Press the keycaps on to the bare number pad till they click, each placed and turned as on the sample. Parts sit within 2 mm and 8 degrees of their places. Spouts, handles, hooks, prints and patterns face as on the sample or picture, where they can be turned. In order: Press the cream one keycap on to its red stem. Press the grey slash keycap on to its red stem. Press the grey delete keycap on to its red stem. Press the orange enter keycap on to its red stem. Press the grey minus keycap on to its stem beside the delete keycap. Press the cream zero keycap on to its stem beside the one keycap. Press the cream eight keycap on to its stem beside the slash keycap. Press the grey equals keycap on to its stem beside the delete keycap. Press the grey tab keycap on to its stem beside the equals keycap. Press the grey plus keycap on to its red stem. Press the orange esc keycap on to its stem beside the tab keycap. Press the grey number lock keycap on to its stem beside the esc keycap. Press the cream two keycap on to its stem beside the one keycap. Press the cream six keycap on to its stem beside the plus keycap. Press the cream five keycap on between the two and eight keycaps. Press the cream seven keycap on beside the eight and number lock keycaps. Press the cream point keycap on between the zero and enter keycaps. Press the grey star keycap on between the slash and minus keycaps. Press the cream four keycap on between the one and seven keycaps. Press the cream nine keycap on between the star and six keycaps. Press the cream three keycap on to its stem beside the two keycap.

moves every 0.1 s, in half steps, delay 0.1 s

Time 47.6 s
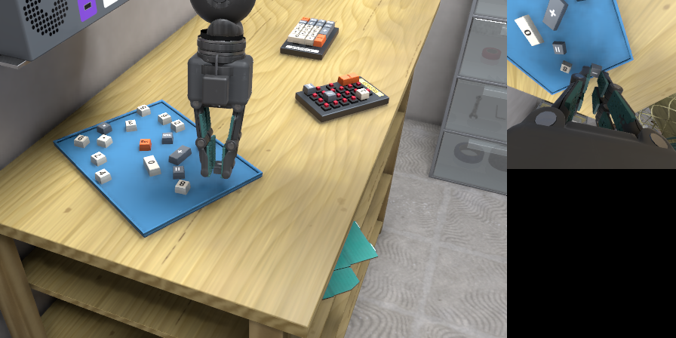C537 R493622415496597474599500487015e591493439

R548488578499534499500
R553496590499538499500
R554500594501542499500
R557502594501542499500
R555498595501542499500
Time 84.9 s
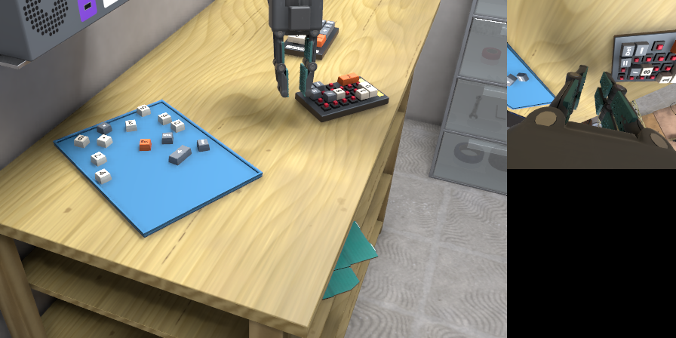C537 R519619464501597474600500502025e624504463

R402498459501582501500
R402498461501582501500
R403498463500582503500
R403500466500582503500
R404504467501582501500
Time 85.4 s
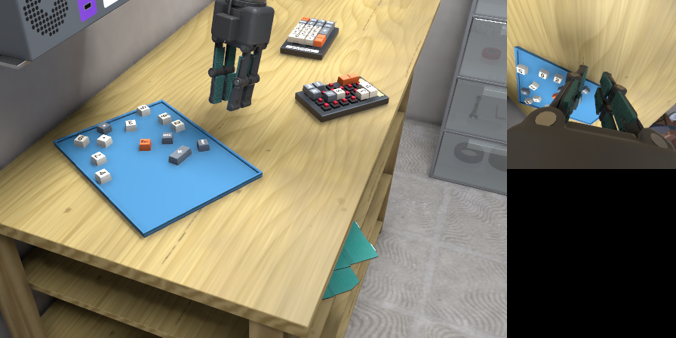C537 R493619454483597481574499433025e603495449

R406508469501580501500
R411512469501578501500
R424516474501570501500
R443514481501550501500
R462514488501530501500
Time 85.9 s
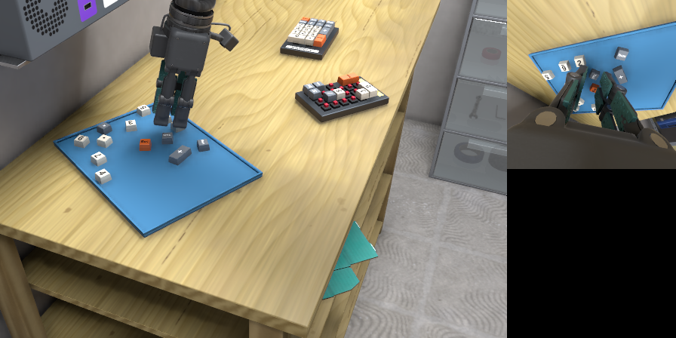C537 R470623446475597496515500401025e576490423

R482508495499516501500
R493506498
hold
R500500500
hold
hold
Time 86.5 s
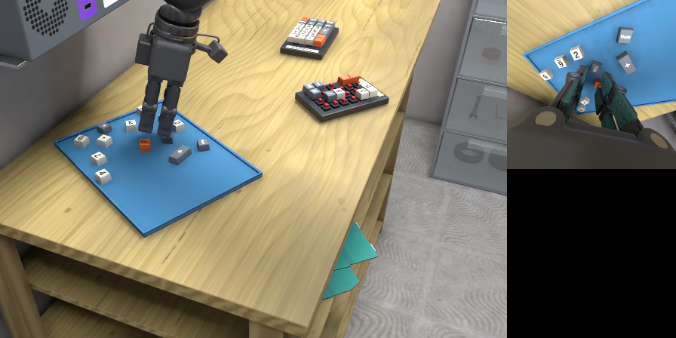C537 R466625445474597498505499400025e570492417

R499504499501498501500
R497510497
R497514497501498499500
R499514499
R499510499500498500500
hold
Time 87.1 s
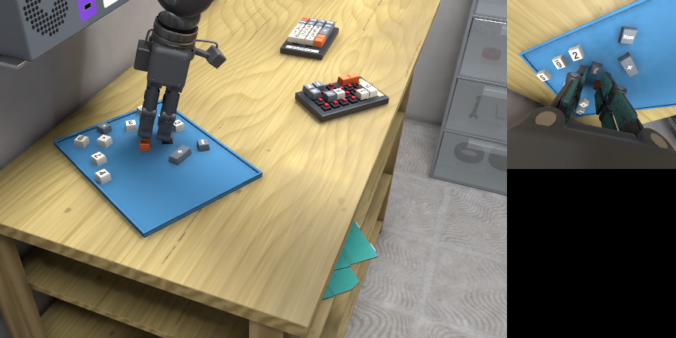C537 R466627445474597499507500400025e568493417

R501500499
R501500499500500500485
hold
hold
hold
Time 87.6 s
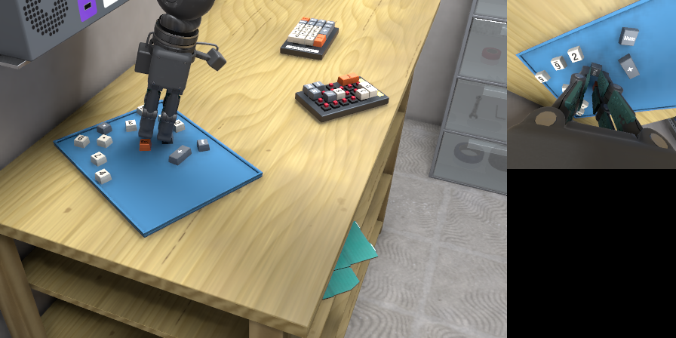C537 R466628445474597498508500400015e568494418

hold
hold
R499486499500500500490
R500474500
R507464502500504500500
R519462507500510500500
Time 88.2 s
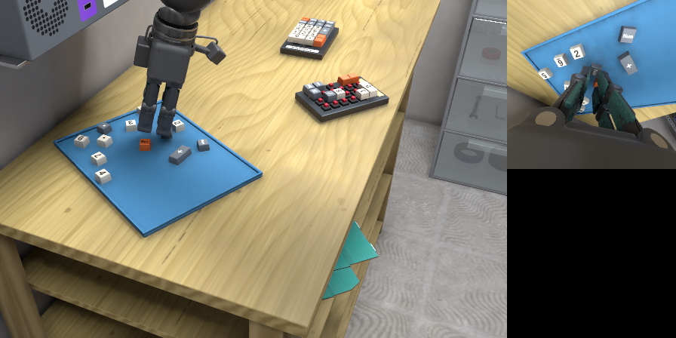C537 R466625445474597498507500400015e569492418

R544468520500524500500
R570478531500536500500
R591488542500548500500
R606496550499556499500
R613500552500558497500
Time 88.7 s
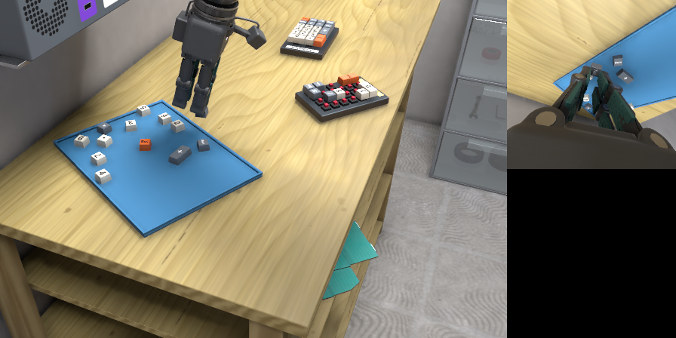C537 R483619453474596506476499403015e577481413

R614500551500558497500
R614500551500558497500
R616500552501560499500
R616502550501558499500
R609502545500556497500
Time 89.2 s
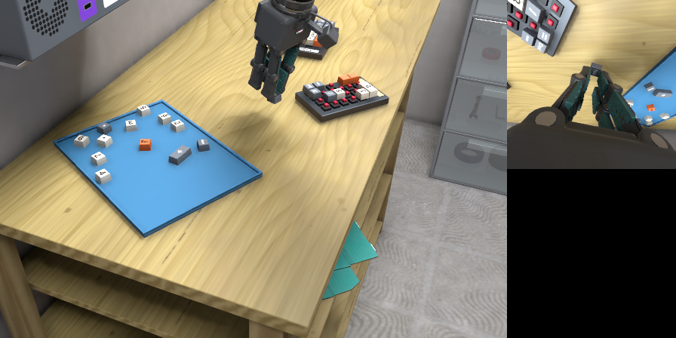C537 R514619467481596518429499430015e582472404

R591502537500546497500
R566504527500534497500
R537504515501520499500
R515506505
R504504502
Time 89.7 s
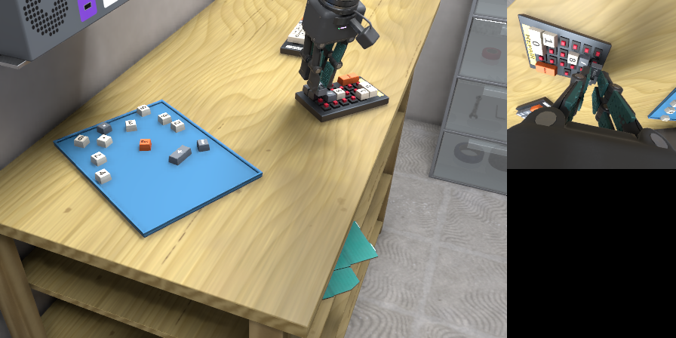C537 R532619474488596523410500456015e583469399

R500504500499500499500
hold
hold
hold
R500502500
R500504500
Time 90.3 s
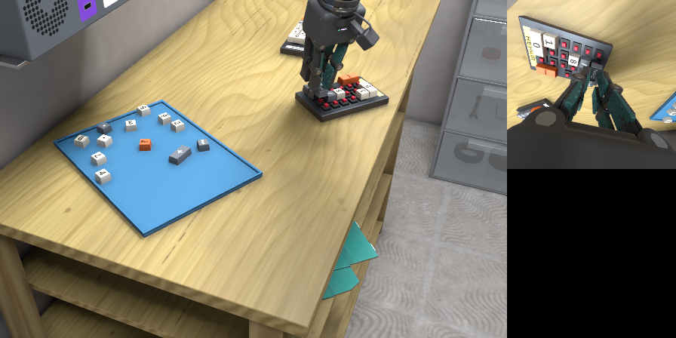C537 R533620475489597523410500456015e582470400

R500508500
R499508499
R499508499
R501506499
R501504499
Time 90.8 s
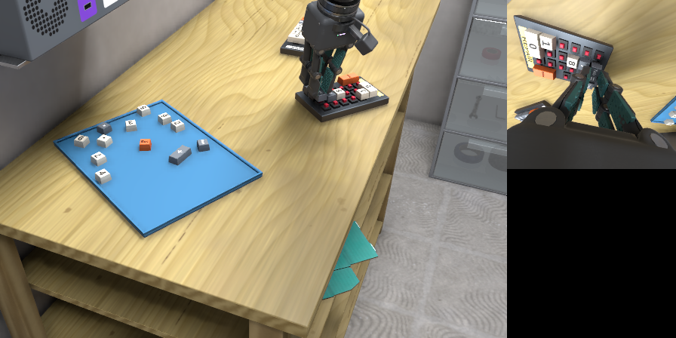C537 R532623475489597523410500456015e581471401

R500502500501500501510
R499500499500500500506
R499500499500500500500
hold
hold
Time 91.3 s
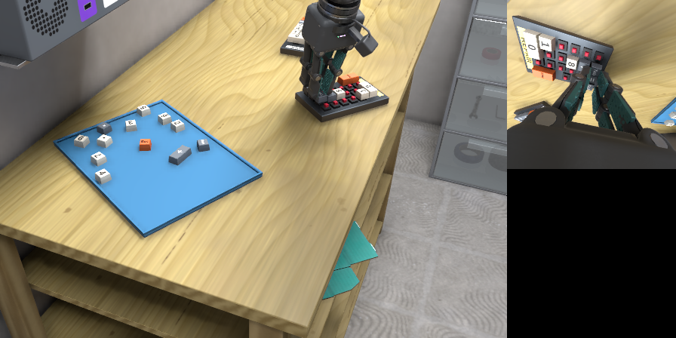C537 R533623475489597523410500456015e581471401

hold
hold
hold
R500498503
R500494503
R498496504
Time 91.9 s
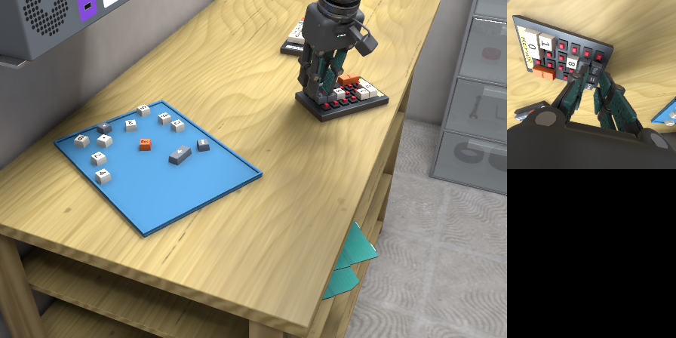C537 R532623475489597523410500456021e581471401

R498498504
hold
hold
R500498500500500500479
hold
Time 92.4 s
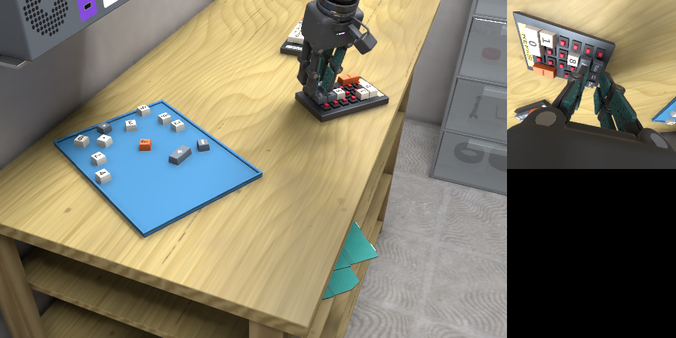C537 R532622476489597523410500456021e581471401

hold
hold
R501500499
R501506499
R500512500
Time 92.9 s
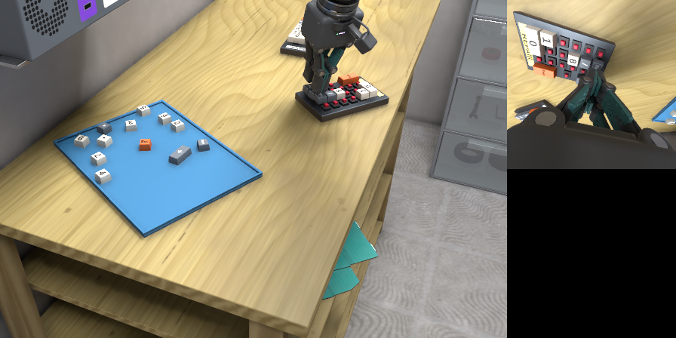C537 R532622476489597523410500456000e581471401

R499518501
R499524501
R499532501
R497538503
R497538503
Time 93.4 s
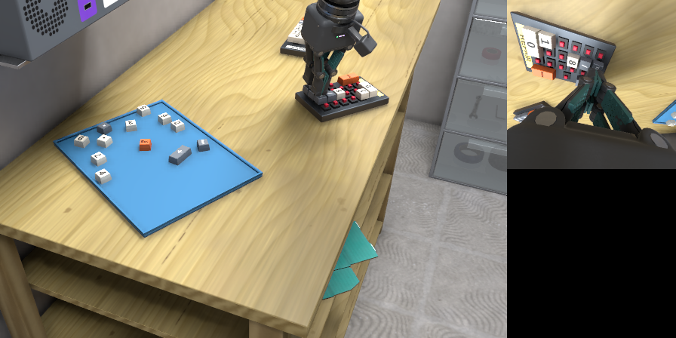C537 R532624476489597523410500456000e581472403

hold
hold
R499518501
R500498500
R499490499
R496482496501502501519
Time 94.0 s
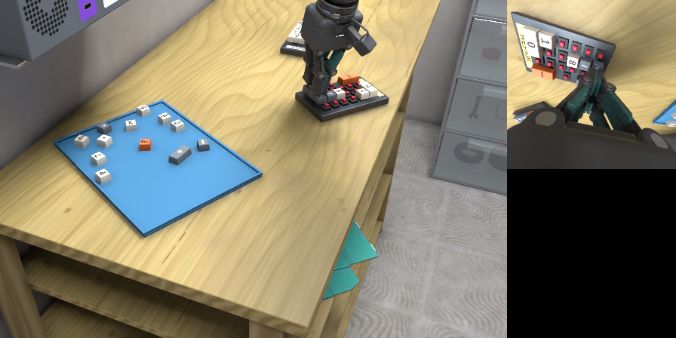C537 R532623476489597522410500456000e581472402

R484480485500510500500
R465480475500518500500
R440488459500530500500
R423494446500542500500
R413498435501548499500
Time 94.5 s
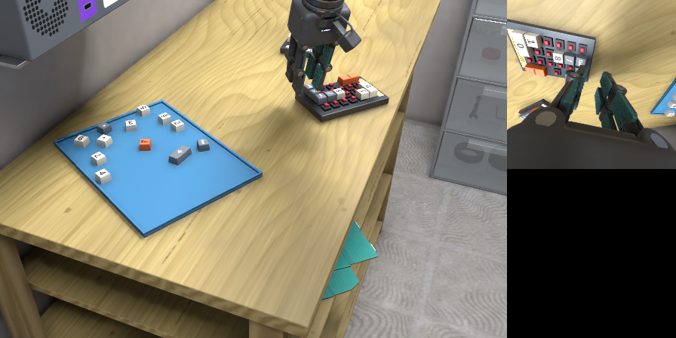C537 R525619471491597524405500468025e574472390

R410498435501548499500
R409498434500548500500
R409502434499548501500
R409506431500548500500e444570416
R409510431500548500500e462552454
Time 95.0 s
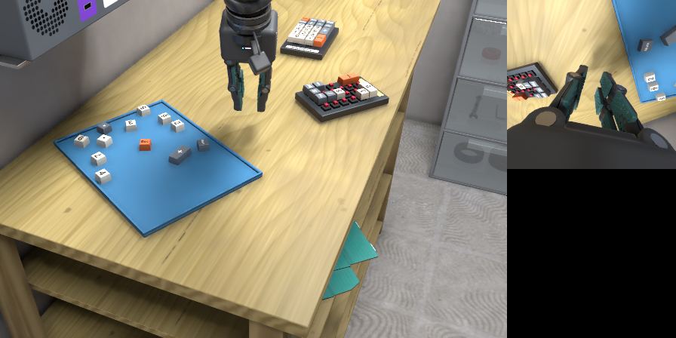C537 R501619453504597525401500513025e551489359

R413514435500546500500e475536490
R425518446501542501500e484526512
R447518461500530503500e489518518
R467512478499518501500e491514514
R486508493499508501500e494508508
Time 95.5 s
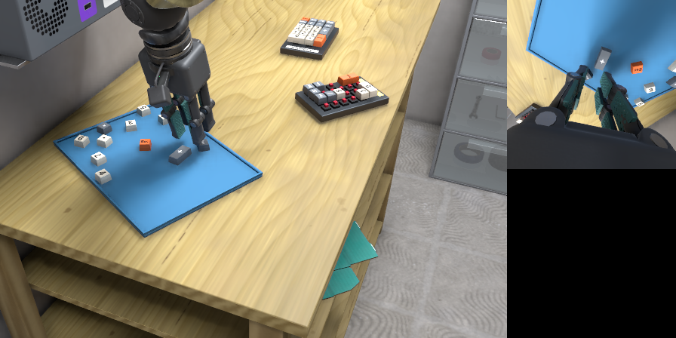C537 R480623438513596523413500549025e543500354

R497508500e497504505
Re501500504
R501500501
R501498501
hold
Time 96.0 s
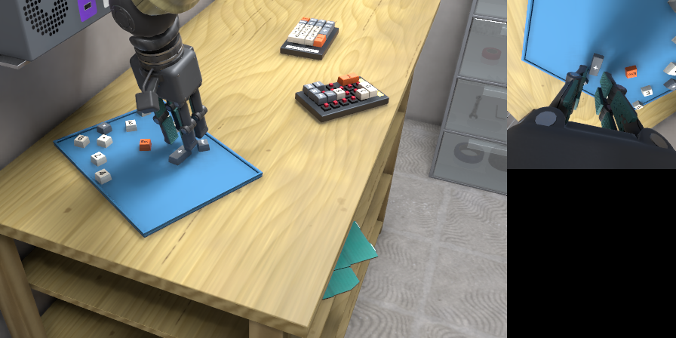C537 R478625437514597522415500552025e542501355

hold
hold
R500506500
R500512497500498500500
R500516497
R499514499
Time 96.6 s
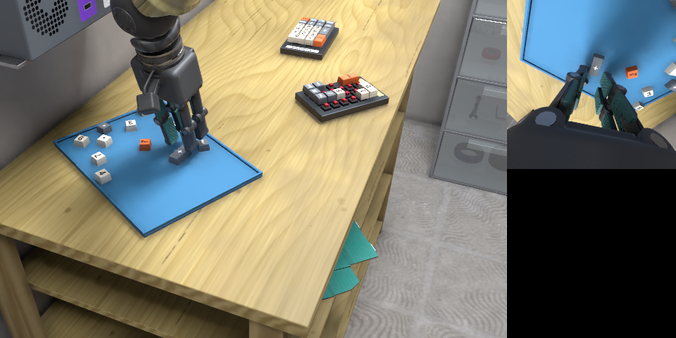C537 R478626437513597522415500552025e542502356

R500510500
hold
hold
R500500500500500500485
hold
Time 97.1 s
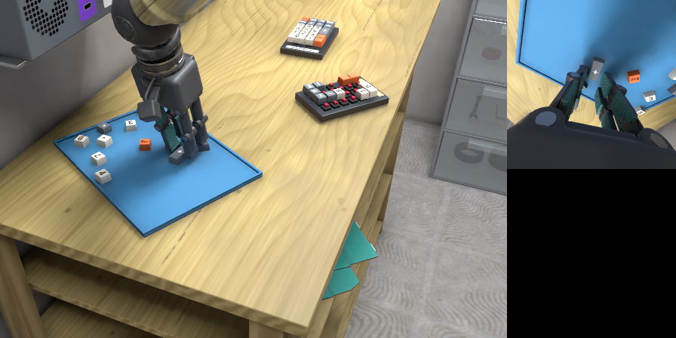C537 R478628437513597522414500552025e542503356

hold
hold
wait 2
R501486499500500500490
R501474499
R504462502500494500500
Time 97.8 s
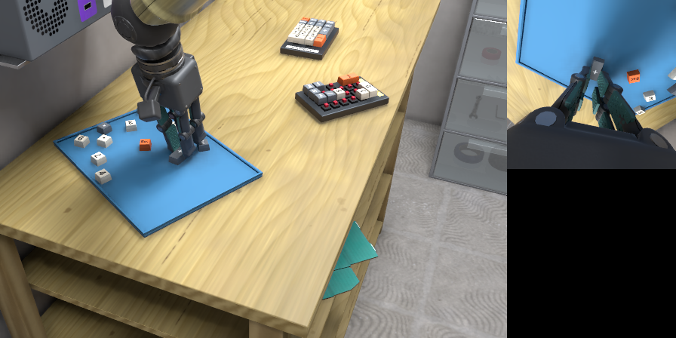C537 R478628437513597522414500552015e542502356

R509462510500486500500
R523468525500468500500
R537480539500450500500
R551488551500434500500
R557496556500424500500
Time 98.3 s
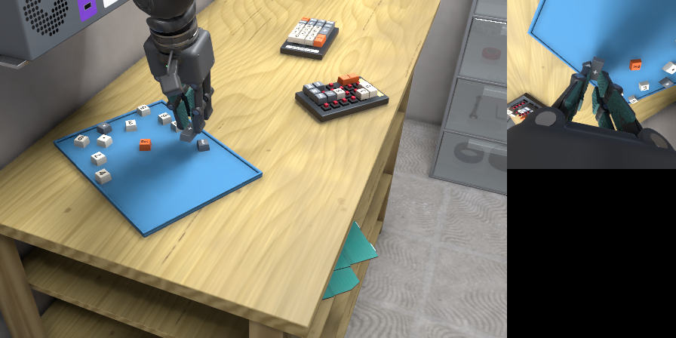C537 R483619442508597524405500531015e548492360

R559500557500418500500
R560500556500418500500
R560500553500418500500
R561500550500418500500
R558500547500422500500
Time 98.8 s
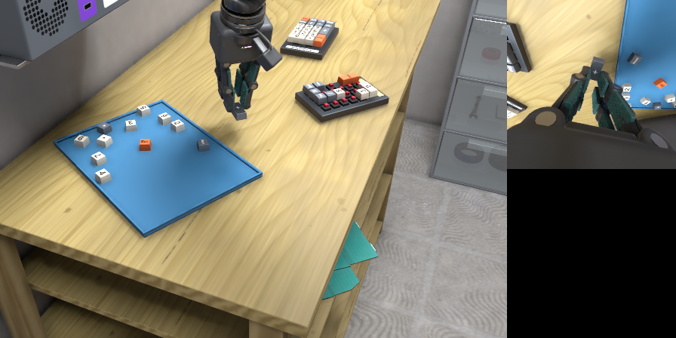C537 R499619457490597523409500458015e569476390

R557500543500424500500
R558500542500426500500
R558498542500426500500
R560500541500426500500e624522622
R563500541500426500500e627534617
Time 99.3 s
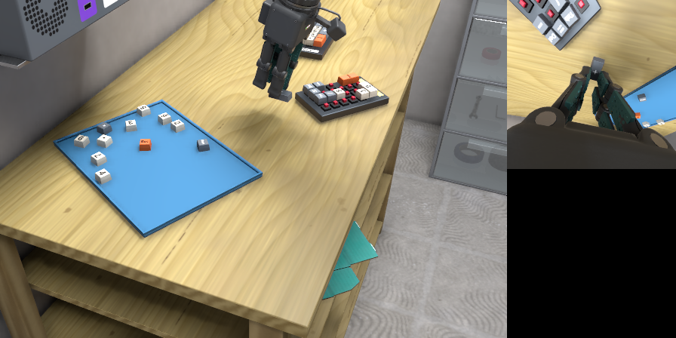C537 R514619469477597511459500409015e601474426

R564500539500426500500e632550613
R567500540500426500500
R564502537500430500500
R552502529500442500500
R536502519501460499500
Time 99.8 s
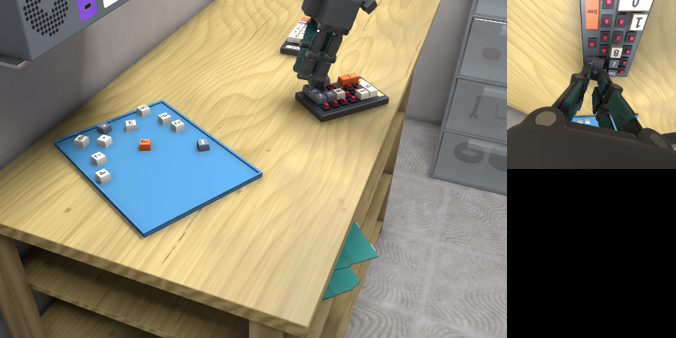C537 R530619479474597495520500402015e636488455

R519502510501478499500
R506502500
R500502497
R499500496
hold
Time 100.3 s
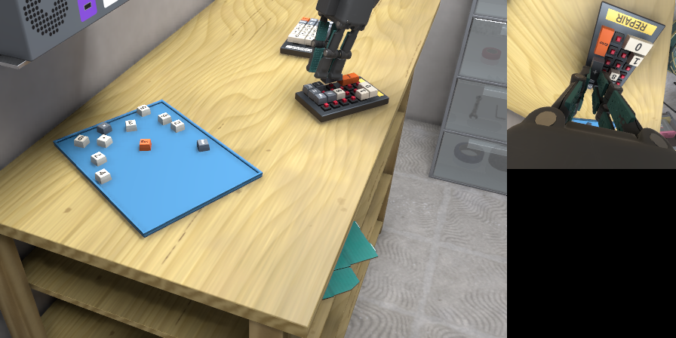C537 R537620483477596488544500410015e644494460

hold
hold
hold
hold
hold
